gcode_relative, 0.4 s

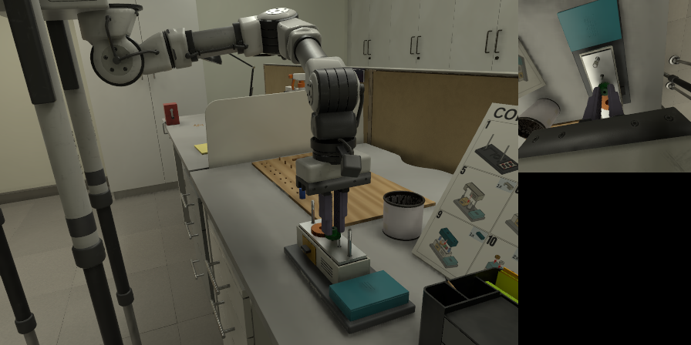R 538 -404 92, 0 0 -100, -100 0 0, 13. Base. Camera 263 -887 382, 28 90 -32, 94 -32 -7

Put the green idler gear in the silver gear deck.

G91 G1 X0.1 Y0.2 Z-6.9 A0.0 B0.0 C0.0 S9.7
